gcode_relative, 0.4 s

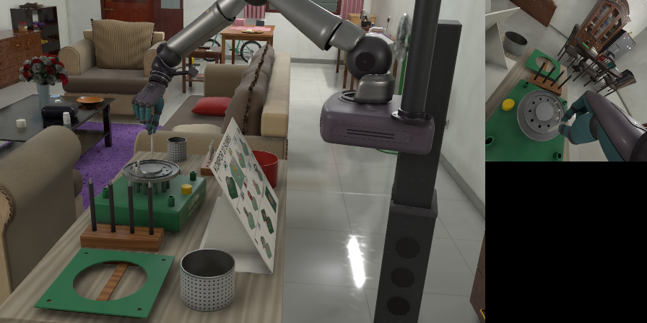R 653 67 231, 1 5 -100, 12 99 5, 0, tips 15 39 124, 16 56 125, 6 45 65, -10 42 57, -22 41 52. Base. Camera -37 1343 666, 29 -89 -35, -95 -31 3

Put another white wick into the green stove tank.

G91 G1 X3.0 Y10.1 Z-19.2 A0.1 B0.2 C0.3 S0.2
